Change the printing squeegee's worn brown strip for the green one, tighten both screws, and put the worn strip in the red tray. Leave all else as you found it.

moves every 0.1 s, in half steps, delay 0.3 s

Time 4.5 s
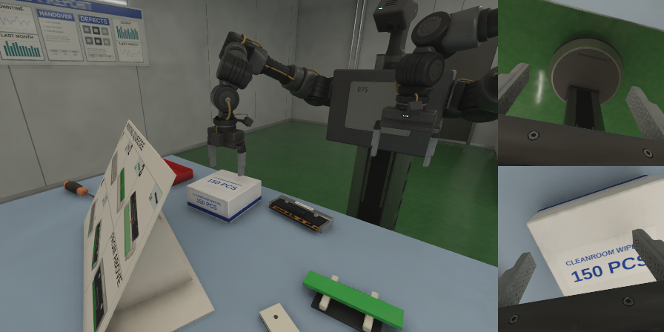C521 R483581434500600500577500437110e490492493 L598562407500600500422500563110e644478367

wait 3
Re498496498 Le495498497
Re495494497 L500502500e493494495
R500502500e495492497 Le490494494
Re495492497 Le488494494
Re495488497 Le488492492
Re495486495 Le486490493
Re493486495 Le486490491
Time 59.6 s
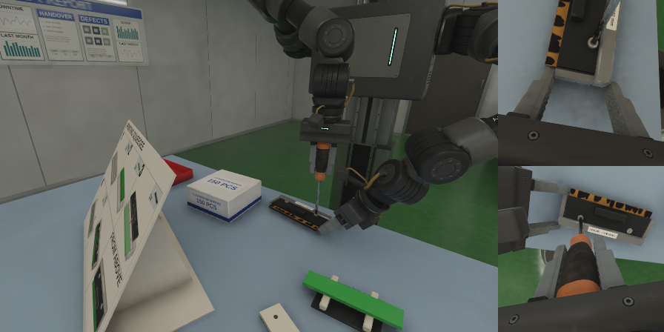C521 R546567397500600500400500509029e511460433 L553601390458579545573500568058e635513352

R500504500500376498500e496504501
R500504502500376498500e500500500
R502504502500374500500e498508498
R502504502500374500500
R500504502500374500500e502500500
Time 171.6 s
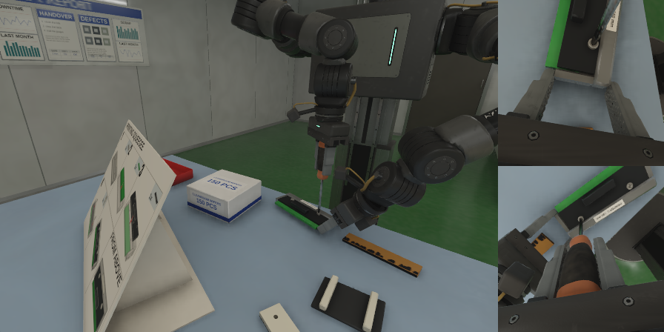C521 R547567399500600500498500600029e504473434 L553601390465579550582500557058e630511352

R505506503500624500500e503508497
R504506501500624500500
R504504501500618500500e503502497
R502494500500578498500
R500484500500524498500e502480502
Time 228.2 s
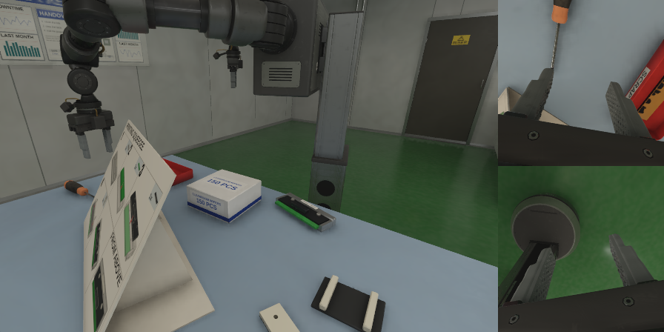C521 R482529576500600500502500600062e511439626 L383570439500600500549500587060e422476399

hold
hold
hold
hold
hold
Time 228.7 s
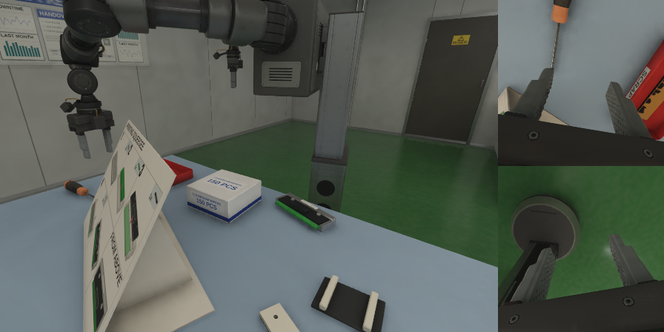C521 R482529576500600500502500600062e511439626 L383570439500600500549500587060e422476399

hold
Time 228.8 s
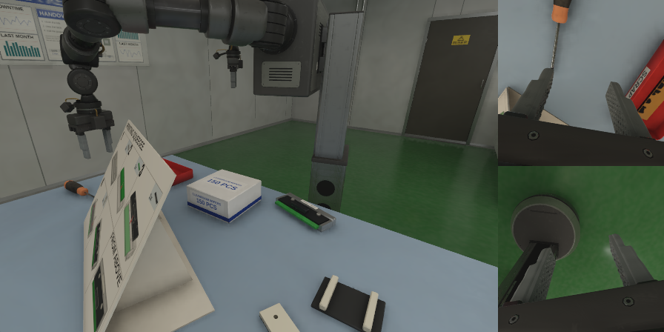C521 R482529576500600500502500600062e511439626 L383570439500600500549500587060e422476399

hold
hold
hold
hold
hold
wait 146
done
